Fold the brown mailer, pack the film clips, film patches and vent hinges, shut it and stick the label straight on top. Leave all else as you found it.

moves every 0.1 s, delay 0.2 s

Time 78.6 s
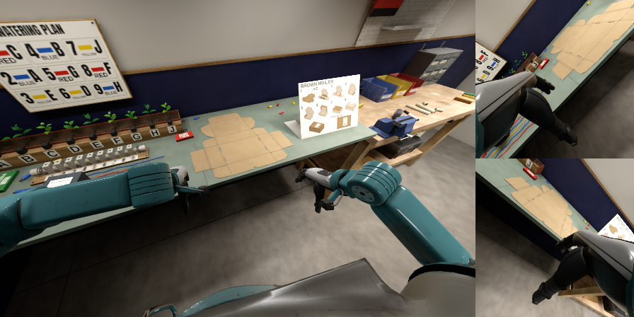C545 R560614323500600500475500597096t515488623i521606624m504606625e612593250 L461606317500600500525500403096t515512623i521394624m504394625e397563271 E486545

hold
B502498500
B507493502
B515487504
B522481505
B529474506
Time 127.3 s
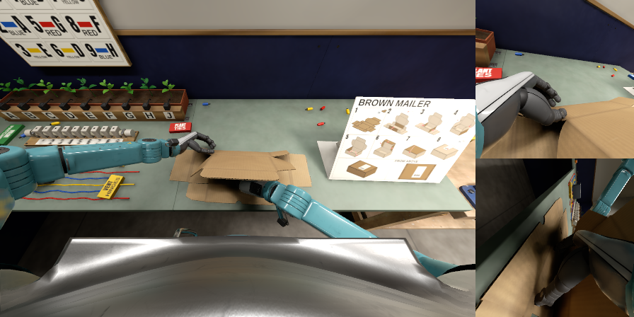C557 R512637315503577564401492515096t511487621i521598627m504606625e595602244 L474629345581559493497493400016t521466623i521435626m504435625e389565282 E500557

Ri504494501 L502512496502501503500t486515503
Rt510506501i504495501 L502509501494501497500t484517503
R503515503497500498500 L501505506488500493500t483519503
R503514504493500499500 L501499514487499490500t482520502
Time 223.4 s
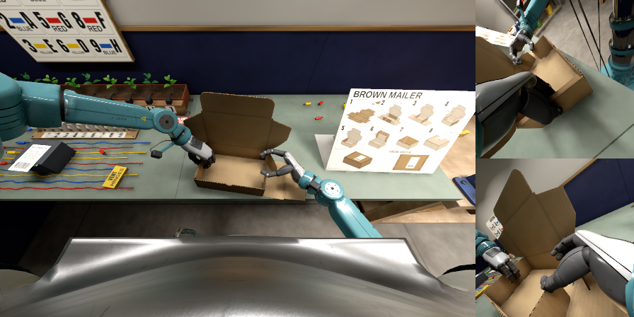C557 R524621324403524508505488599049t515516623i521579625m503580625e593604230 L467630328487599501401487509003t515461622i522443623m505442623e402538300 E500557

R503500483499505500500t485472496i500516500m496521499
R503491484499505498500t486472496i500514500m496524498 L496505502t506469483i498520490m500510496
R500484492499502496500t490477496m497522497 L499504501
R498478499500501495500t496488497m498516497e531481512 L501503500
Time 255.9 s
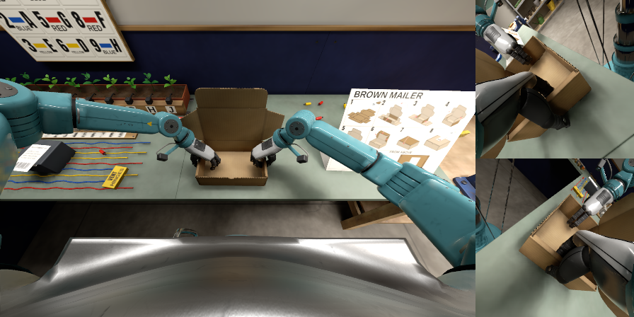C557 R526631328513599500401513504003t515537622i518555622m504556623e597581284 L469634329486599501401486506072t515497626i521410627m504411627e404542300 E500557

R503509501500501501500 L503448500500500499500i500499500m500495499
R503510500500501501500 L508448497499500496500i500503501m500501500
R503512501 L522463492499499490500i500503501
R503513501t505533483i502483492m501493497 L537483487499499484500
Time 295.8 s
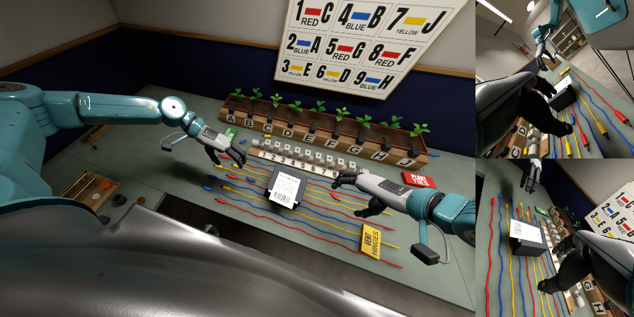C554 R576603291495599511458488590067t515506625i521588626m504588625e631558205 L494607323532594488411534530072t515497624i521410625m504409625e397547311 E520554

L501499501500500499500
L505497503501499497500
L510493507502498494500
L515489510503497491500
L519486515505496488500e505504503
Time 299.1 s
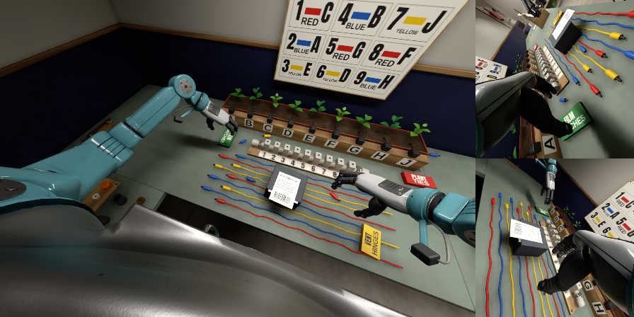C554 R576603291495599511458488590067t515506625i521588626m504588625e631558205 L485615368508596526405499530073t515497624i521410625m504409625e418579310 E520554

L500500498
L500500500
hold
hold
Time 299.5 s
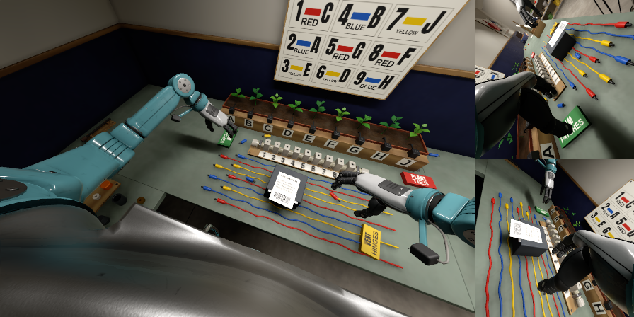C554 R576603291495599511458488590067t515506625i521588626m504588625e631558205 L485615366509597524406500534073t515497624i521410625m504409625e419580310 E520554

R509505492499493499500t501496500i500505500m500505500 L501503505t500502500i500498500m500498500
R519509485498486498500 L503507510
R524511482497484498500 L504508512m500499500
R524511482497484498500t500498500 L503509512
R524511483498484498500 L503509513
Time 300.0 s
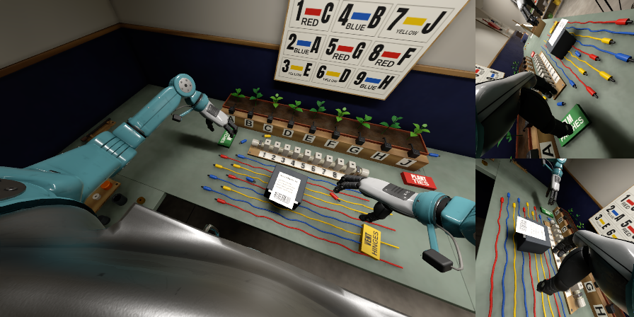C554 R581605287496600509446490584074t515503625i521592626m504592625e632550200 L485616369509597524406500534075t515498624i521408625m504408625e422579311 E520554

R523510483498484498500 L503508513
R523511482498483498500 L503508512
R523511482497483497500 L503509512
R524513482497483497500 L503511511
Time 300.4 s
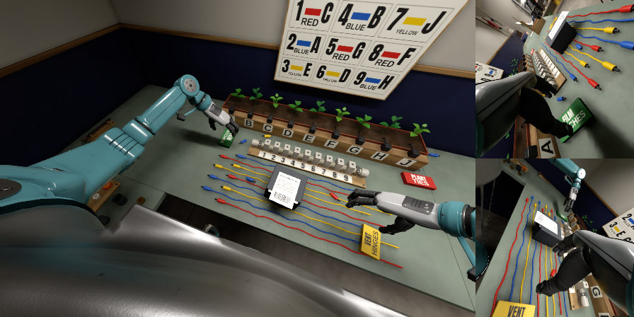C554 R591610280497600505428494569076t515501625i521592626m504592625e632544197 L486620374509597524406500534076t515499624i521408625m504408625e427579314 E520554

R524518482498484498500 L503511510
R522528485498489499500 L503512508
R518535489499494499500 L503511507
R511525494 L502507505
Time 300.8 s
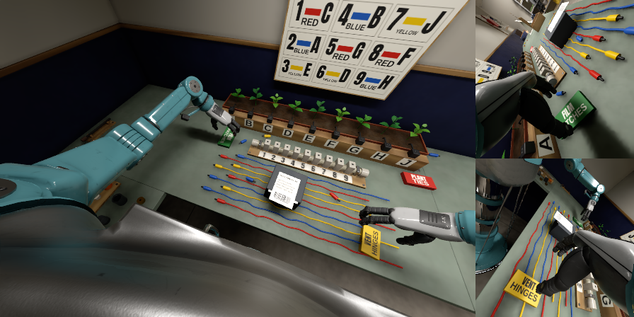C554 R601617272499600501414499551076t515501625i521592626m504592625e632545196 L488625379509597524406500534076t515499624i521408625m504408625e432578316 E520554

hold
hold
hold
hold
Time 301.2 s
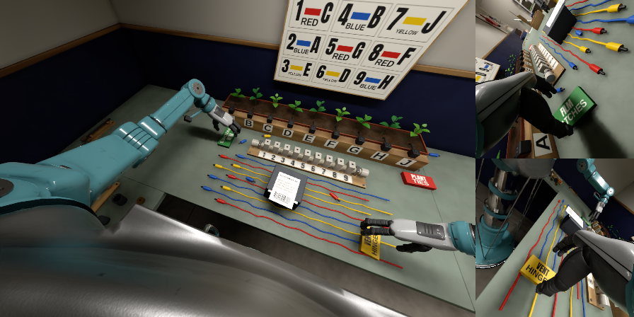C554 R605625270499600500412499548076t515501625i521592626m504592625e632547197 L488627380509597524406500534076t515499624i521408625m504408625e434577316 E520554

hold
R501500501
hold
hold
hold
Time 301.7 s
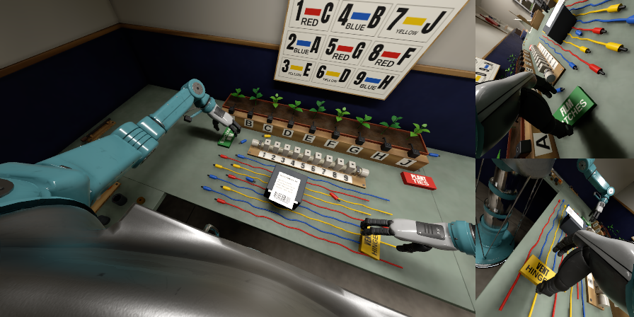C554 R605625270500600500412500548076t515501625i521592626m504592625e632547197 L488627380509597524406500534076t515499624i521408625m504408625e434577316 E520554

R502511502 L500510500
R504521504500499500500 L500519500
R504523504 L500521500
R503519503 L500516500
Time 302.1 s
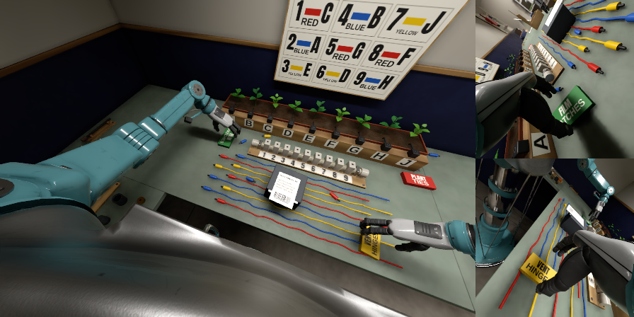C554 R606629271500600500412500548076t515501625i521592626m504592625e631551198 L488631380509597524406500534076t515499624i521408625m504408625e435578316 E520554

R501516501 L500513499
R500514500 L500511500
R500509500 L500507500
R500503500
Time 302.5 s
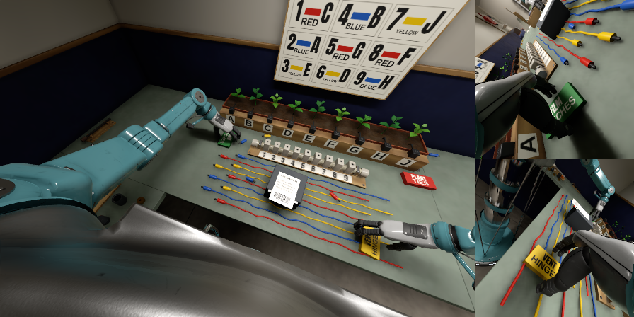C554 R607636272500600500412499548076t515501625i521592626m504592625e631556200 L488637380509597524406500534076t515499624i521408625m504408625e437579316 E520554

hold
hold
R500501499t500505500i500496500m500495500 Lt500493500i500506500m500506500
R500502499t500511500i500490500m500489500 Lt500488500i500512500m500511500
R499502499t500511500i500490500m500488500 Lt500487500i500513500m500512500
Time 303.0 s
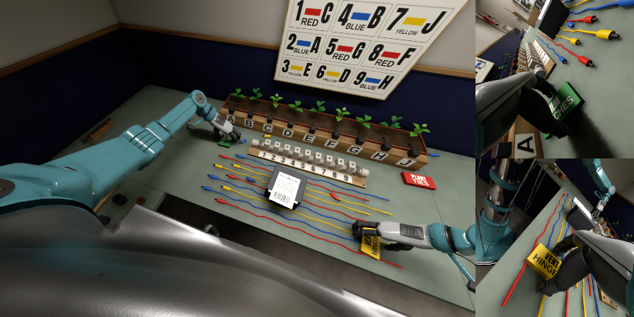C554 R607637272500600500412500548076t515501625i521592626m504592625e630557200 L488637380509597524406500534076t515498624i521408625m504408625e437579316 E520554

Rt500511500i500490500m500488500 Lt500488500i500513500m500512500
Rt500510500i500489500m500488500 Lt500495500i501512500m500505500
Rt500509500i500488500m500488500 Lt500497500i500502500m500501499
Rt500499500i500498500m500499500 Lt501489499i500504500m500502499
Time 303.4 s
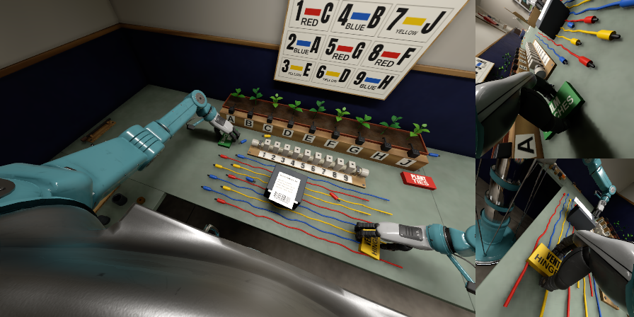C554 R606638271500600500412500548048t515515625i521578626m504577626e630557200 L488637380509597524406500534054t515489624i521419625m504420626e437579316 E520554

Rt500507499i500498499m500499499 Lt501481498i500508499m500504499
Rt501515497i500495498m500498498 Lt501481498i500510499m500506499
Rt501520497i500491498m500495498 Lt501480497i500513498m500508498
Rt501517497m500494498 Lt501481497
Rt501518497i499487498m500490498 Lm500508499
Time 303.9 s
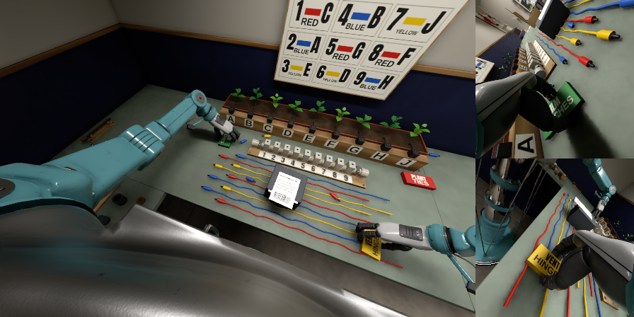C554 R607638271500600500412500548046t515515624i521576625m504576626e630557200 L488637380509597524406500534053t515487624i521419625m504419625e437579316 E520554

hold
hold
Rm501492498
hold
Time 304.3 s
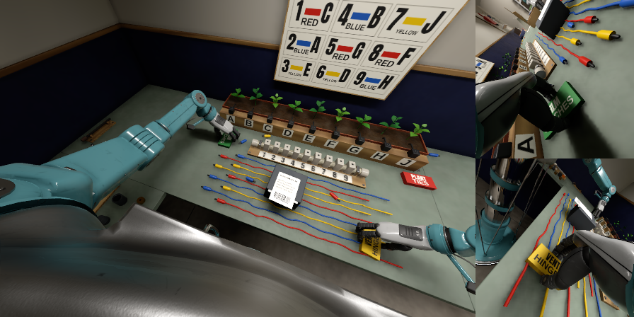C554 R606638271500600500412500548045t516516624i521576625m504575625e630557200 L488637380509597524406500534053t515487624i521419625m504419625e437579316 E520554

hold
R500496500 L500497501
R500491500 L500492500
R500482500 L500483500
R500477500 L499477500
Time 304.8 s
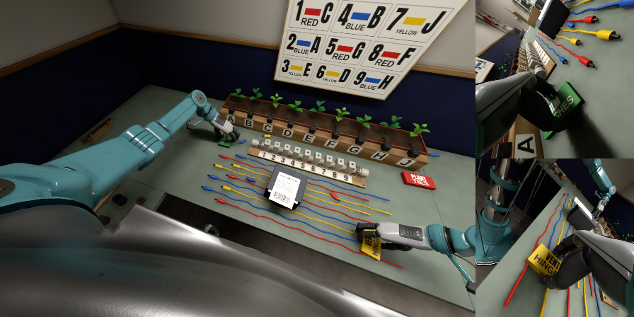C554 R606637271500600500412500548045t516516624i521576625m504575625e630557200 L488637380509597524406500534053t515487624i521419625m504419625e437579316 E520554

R500484500 L499483501
R500494500 L500494500
hold
hold
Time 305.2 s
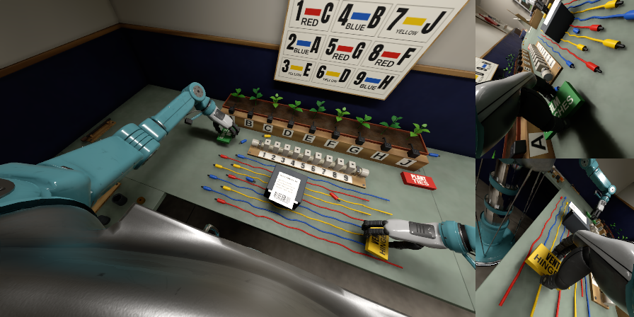C554 R607630271500600500412500548045t516516624i521576625m504575625e631552198 L488630380509597524406500534053t515487624i521420625m504419625e435578316 E520554

R499484501500501500500 L500479494500497500500
R498468502500502500500t500519496m500492498 L501458487500493500500
R497461504500503500500 L503453478500488500500
R494464506500505500500 L506461469500485500500
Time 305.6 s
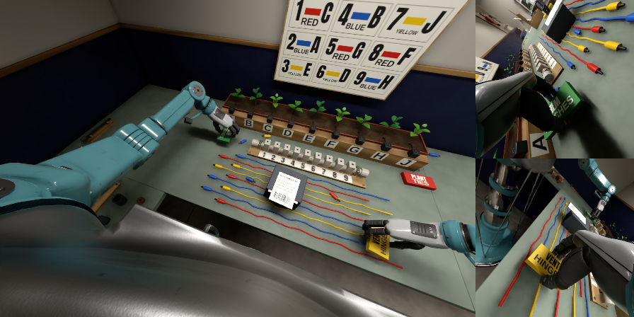C554 R606625272500600500413500548045t516516624i521576625m504575625e632548197 L488624379508597525405500531053t515487624i521420625m504419625e429578314 E520554

R491472510500509500500 L511475462500481500500
R488480513500512500500 L515488456500478499500
R487486515500513501500 L517495452499477499500
R487491516500514501500 L516497452499477499500
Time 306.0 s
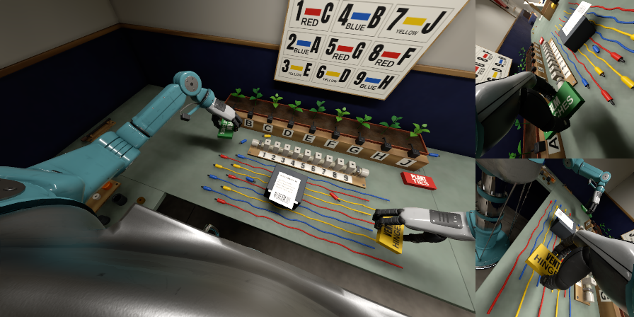C554 R604613274500600500417500555045t515516624i521575625m504575625e632543196 L491610367502596526401499511053t515487624i521420625m504419625e421581310 E520554

R486496515500514500500 L517499452499477499500
R486497515500513500500 L517499453500477500500
R486498514500513500500 L516499453500477500500
R487498515500514500500 L516499453500476500500
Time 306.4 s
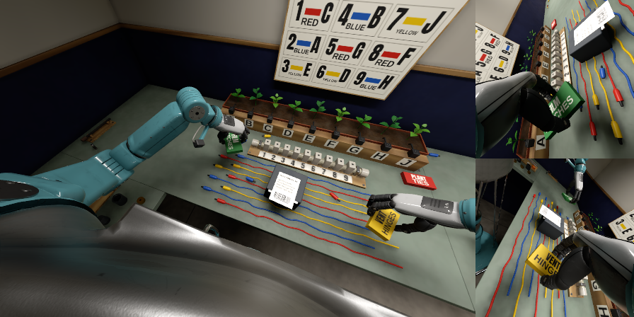C554 R598608281500600500431500572045t515516624i521575625m504575625e632546198 L498609345493596525404500473053t515487624i521420625m504419625e419590299 E520554

R487498515500514500500 L516499453499476500500
R487497514500513500500 L515498457500478500500
R492498509501508501500 L510498474500486500500
R497499503 L504499491
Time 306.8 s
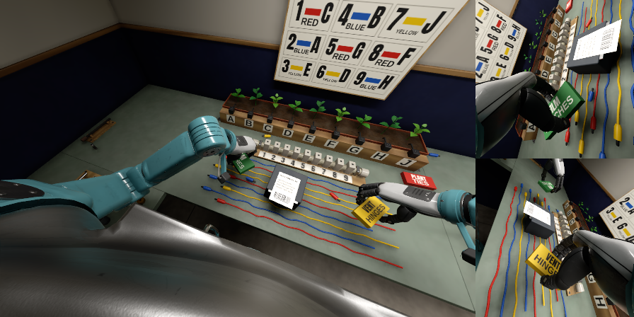C554 R592608288500600499446501584045t515516624i521575625m504575625e632553203 L505609325485597521418500442053t515487624i521420625m504419625e432600293 E520554

hold
L499501500500500500500
L500500500t500480497i500512499
L500500500
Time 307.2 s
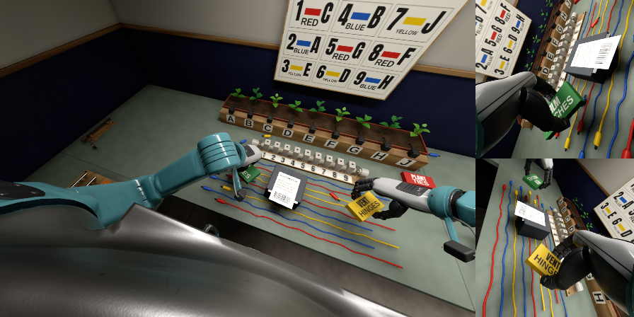C554 R590607289499600500451499587045t515516624i521575625m504575625e632553203 L506608320483597520424500436053t515487624i521420625m504419625e435601292 E520554

hold
hold
B500499500
B500495500
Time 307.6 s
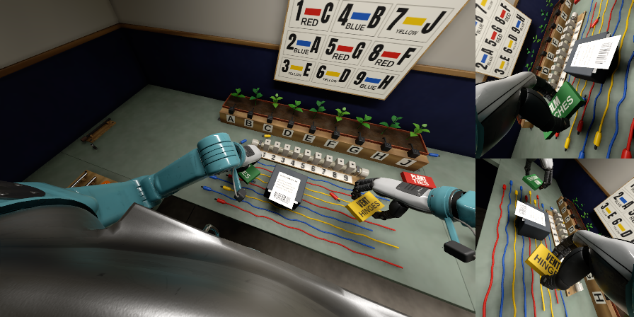C554 R590607289499600500450499587045t515516624i521575625m504575625e632553203 L506608320483597520424500435053t515487624i521420625m504419626e435601292 E520554

B499489500
B498483500
R501500499500500500500 B498477500
B498472499
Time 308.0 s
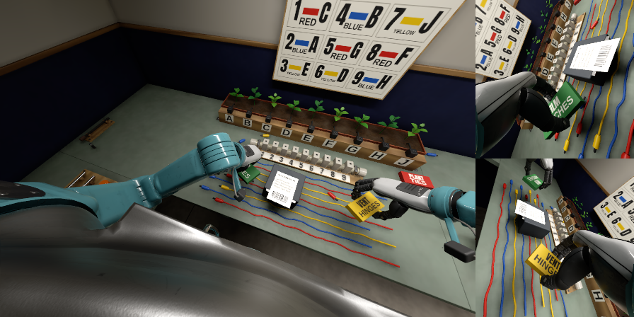C554 R591607289500600500450500587045t515516624i521575625m504575625e632553202 L506608320484597520424500436053t515487624i521420625m504419626e435601292 E520554

B497467499
B496462500
B496457500
B496452499
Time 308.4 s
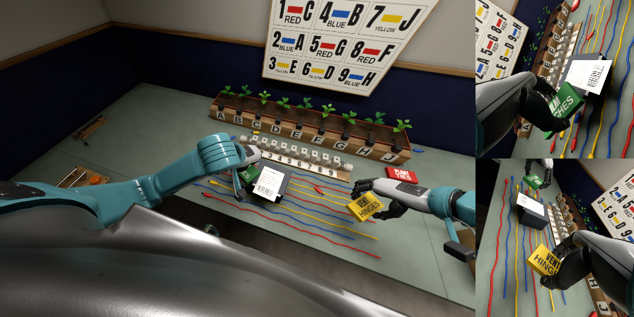C554 R590607289500600500450500587045t515516624i521575625m504575625e630553203 L506608320483597520424500436053t515487624i521420625m504419626e433601292 E520554

B496448499
B495445500
R501500500 B495442500
B494438499
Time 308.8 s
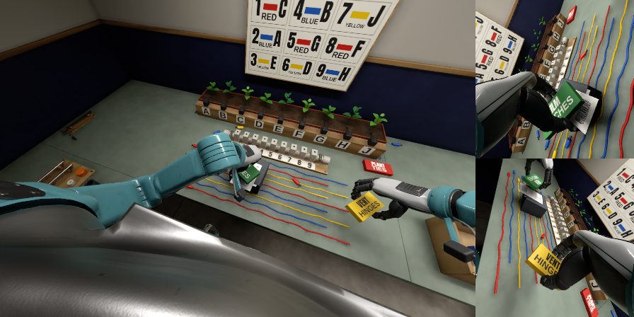C554 R590607289500600500450500587045t515516624i521575625m504575625e632553203 L506608320483597520424500436053t515487624i521420625m504419626e435601292 E520554

B494435499
B494433499
B494431499
B494430499
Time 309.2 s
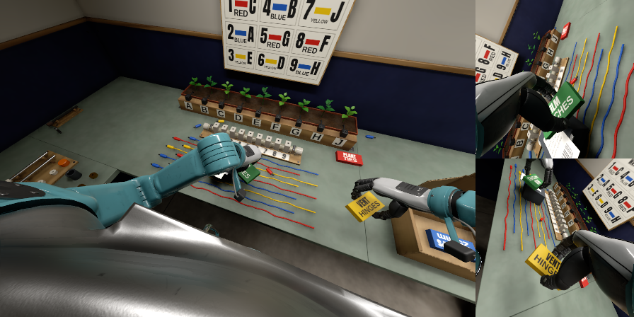C554 R590607289500600500450500587045t515516624i521575625m504575625e632553203 L506608320483597520424500436053t515487624i521420625m504419626e435601292 E520554

B494429499
B493428499
B493427499
B494428499
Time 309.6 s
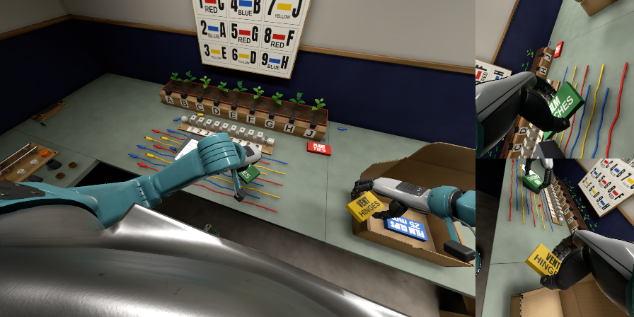C554 R590607289500600500450500587045t515516624i521575625m504575625e632553203 L506608320483597520424500435053t515487624i521420625m504419626e435601292 E520554

B494429499
B494430500
B494432500
B494435499
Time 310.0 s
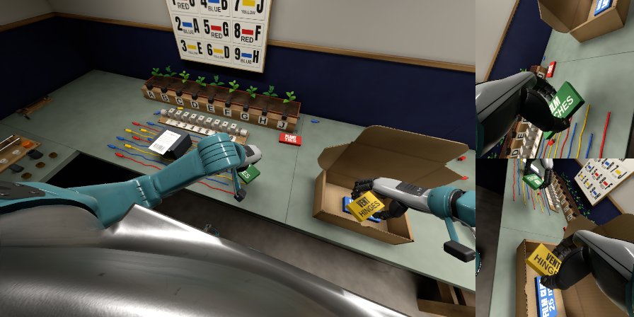C554 R590607289500600500450500587045t515516624i521575625m504575625e632553203 L506608320483597520424500435053t515487624i521420625m504419626e435601292 E520554

B494437499
B495440499
B495443499
B495447499
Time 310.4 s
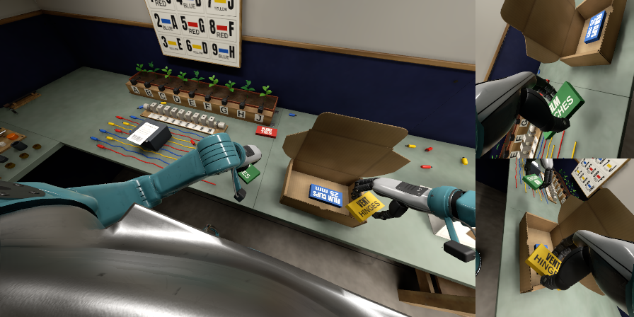C554 R590607289500600500450500587045t515516624i521575625m504575625e632553203 L506608320483597520424500435053t515487624i521420625m504419626e435601292 E520554

B496451500
B496455500
B496459499
Lt502481497i499512498m501508498 B497465499
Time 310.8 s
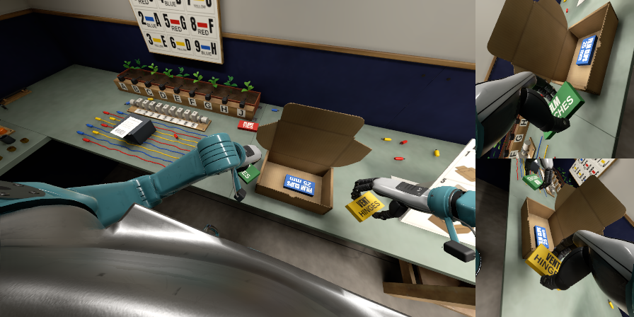C554 R590607289500600500450500587045t515516624i521575625m504575625e632553203 L506608320483597520424500435053t515487624i521420625m504419626e435601292 E520554

B498470500
B498475500
B498481500
B499487500
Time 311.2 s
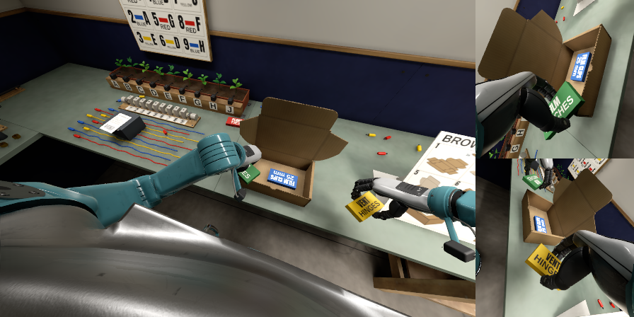C554 R590607289500600500450500587045t515516624i521575625m504575625e632553203 L506608320483597520424500435053t515487624i520420625m504420625e435601292 E520554

B499492500
hold
hold
hold
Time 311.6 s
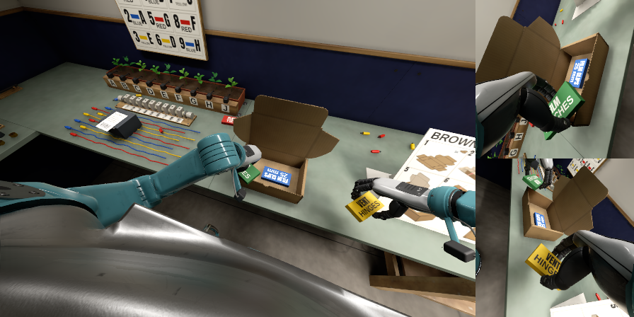C554 R590607289500600500450500587045t515516624i521575625m504575625e632553203 L506608320483597520424500435053t516487624i520420625m505420625e435601292 E520554

E488502
E463505
E437509
E425511
